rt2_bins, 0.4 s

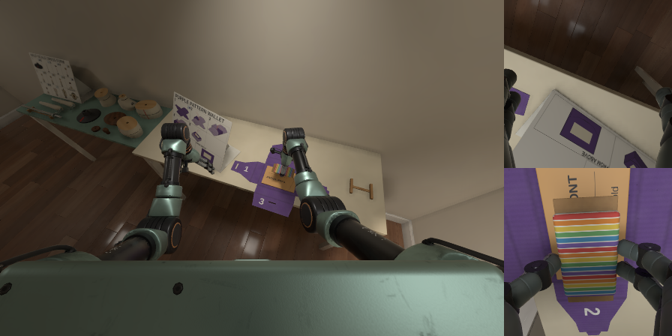R 581 -160 101, -1 0 -100, 94 -34 -1, 51, tips 0 -34 145, 12 34 146, -12 34 146. L 530 254 173, 0 0 -100, -4 100 0, 126, tips 0 75 145, 12 -74 147, -12 -74 147. Base. Head 0 57. Camera 125 1 818, 54 0 -84, 0 -100 0

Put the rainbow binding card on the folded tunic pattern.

0 129 130 128 128 128 128 181 128 128 128 128 128 128 128 128 128 128 128 127 128 129 125 0 128 128 128 128 128 128 128 128 128 128 128 128 128 128
